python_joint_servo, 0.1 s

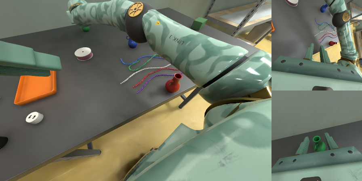R joints 124 5 -121 30 64 -38 -95, 960 -200 68, 93 -17 -33, -19 -98 -2, 54. L joints 125 31 -53 129 -107 93 43, 434 -4 180, 20 -66 -72, -61 -66 44, 22. Torso joints 61. Camera 269 -44 271, 43 -35 -83, -63 -78 0
right.servo_j([2.161, 0.082, -2.119, 0.520, 1.115, -0.656, -1.663])
right.gripper.move(0.054)
left.servo_j([2.180, 0.538, -0.933, 2.250, -1.875, 1.631, 0.757])
left.gripper.move(0.022)
torso.move(0.061)

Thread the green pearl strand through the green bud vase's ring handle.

right.servo_j([2.160, 0.082, -2.118, 0.516, 1.118, -0.654, -1.669])
right.gripper.move(0.014)
